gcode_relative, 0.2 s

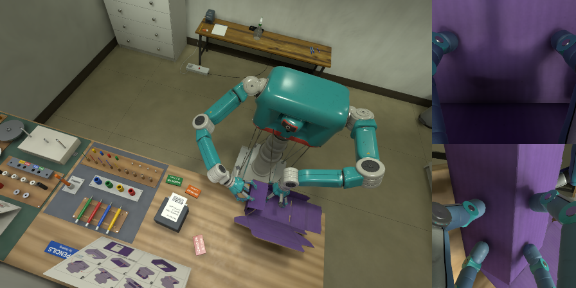R 511 -95 64, -6 83 -56, 66 45 60, 56, tips 0 -32 123, 39 0 124, 0 37 124, -32 0 123. L 447 38 12, 5 1 -100, 76 -65 3, 109, tips 0 61 123, 60 0 124, 0 -61 123, -61 0 123. Base. Camera 920 -202 1077, -51 -12 -85, -36 93 8

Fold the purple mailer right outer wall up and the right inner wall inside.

T1 G91 G1 X0.0 Y0.0 Z0.0 A0.0 B0.0 C0.0 S41.1
T1 M100 (index) -2.5 0.0 -1.0
T1 M100 (middle) 0.0 -2.0 -1.1
T2 G91 G1 X-4.0 Y-0.5 Z11.7 A0.0 B0.0 C0.0 S111.1
T2 M100 (index) 1.0 0.0 0.1
T2 M100 (ring) -1.0 0.0 -0.5
